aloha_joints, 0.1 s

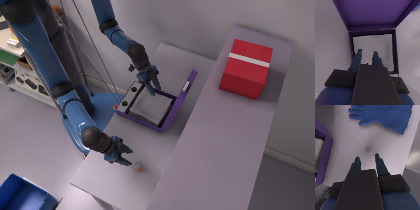R joints 30 18 90 25 -90 -51, 582 -398 129, 46 22 -86, 42 -91 0, 44. L joints -32 9 102 -8 -82 16, 531 -32 126, 48 -15 -87, -26 -96 2, 34. Torso joints 790. Base. Camera 882 -717 1195, -24 48 -84, 90 44 -1
[-0.560, 0.166, 1.780, -0.133, -1.437, 0.282, 0.36, 0.524, 0.317, 1.577, 0.429, -1.572, -0.889, 0.47, 0.790, 0.000, 0.000, 0.000]

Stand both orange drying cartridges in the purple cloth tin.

[-0.391, 0.090, 1.859, 0.017, -1.351, -0.002, 0.36, 0.524, 0.318, 1.576, 0.428, -1.571, -0.888, 0.47, 0.790, 0.000, 0.000, 0.000]
